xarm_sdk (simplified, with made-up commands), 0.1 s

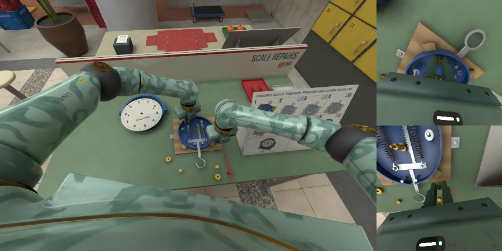R 390 -72 76, 0 0 -100, 40 -92 0, 14. L 500 77 43, 0 0 -100, 61 -79 0, 14. Base. Head 9 58. Camera 110 11 633, 52 9 -85, 16 -99 0
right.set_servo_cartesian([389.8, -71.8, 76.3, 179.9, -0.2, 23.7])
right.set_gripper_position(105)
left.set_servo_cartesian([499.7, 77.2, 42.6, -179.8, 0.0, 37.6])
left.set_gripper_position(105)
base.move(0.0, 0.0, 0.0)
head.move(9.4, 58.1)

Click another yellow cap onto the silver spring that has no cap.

right.set_servo_cartesian([443.6, -74.4, 87.1, 179.8, -0.4, 17.5])
right.set_gripper_position(0)
left.set_servo_cartesian([499.2, 77.1, 43.6, -179.8, 0.1, 37.6])
left.set_gripper_position(0)
base.move(0.1, 0.2, 0.0)
head.move(9.4, 58.0)
